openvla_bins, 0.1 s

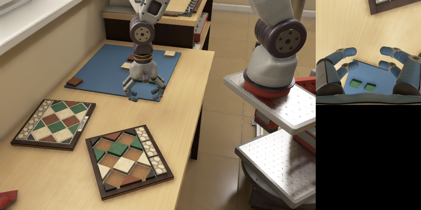R -46 -25 1074, 1 81 58, -99 10 -12, 48, tips 18 -32 130, 18 32 131, -18 32 131, -18 -32 131. Base. Camera 670, 0 -81 -59

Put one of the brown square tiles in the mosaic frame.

125 117 143 128 132 131 97 128 128 128 128 128 128 128 128 128 128 128 128 128 128 128
